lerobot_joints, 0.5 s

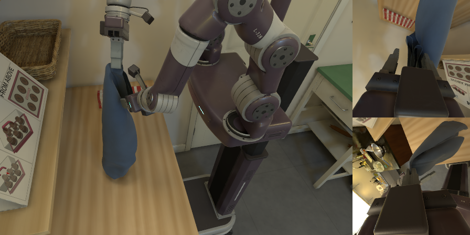R joints -10 -3 18 105 42 50 1, 411 -8 1357, 16 55 -82, -22 -79 -57, 4. L joints -3 5 30 126 95 48 24, 370 10 1232, 24 -75 -62, 95 31 0, 63. Torso joints 924. Base. Camera 419 595 1755, -23 -66 -72, -97 25 7
{"right_j1.pos": -10.4, "right_j2.pos": -2.6, "right_j3.pos": 17.9, "right_j4.pos": 105.5, "right_j5.pos": 42.0, "right_j6.pos": 50.1, "right_j7.pos": 1.2, "right_grip.pos": 4, "left_j1.pos": -2.8, "left_j2.pos": 5.0, "left_j3.pos": 30.1, "left_j4.pos": 125.8, "left_j5.pos": 94.9, "left_j6.pos": 47.6, "left_j7.pos": 24.2, "left_grip.pos": 67, "t1.pos": 924.0, "forward.pos": 0.0, "left.pos": 0.0, "turn_left.pos": 0.0}

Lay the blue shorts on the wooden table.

{"right_j1.pos": -10.3, "right_j2.pos": -2.8, "right_j3.pos": 17.9, "right_j4.pos": 105.6, "right_j5.pos": 42.0, "right_j6.pos": 50.1, "right_j7.pos": 1.0, "right_grip.pos": 0, "left_j1.pos": -7.4, "left_j2.pos": 8.1, "left_j3.pos": 32.9, "left_j4.pos": 122.2, "left_j5.pos": 101.5, "left_j6.pos": 46.5, "left_j7.pos": 20.9, "left_grip.pos": 64, "t1.pos": 924.0, "forward.pos": 0.0, "left.pos": 0.0, "turn_left.pos": 0.0}
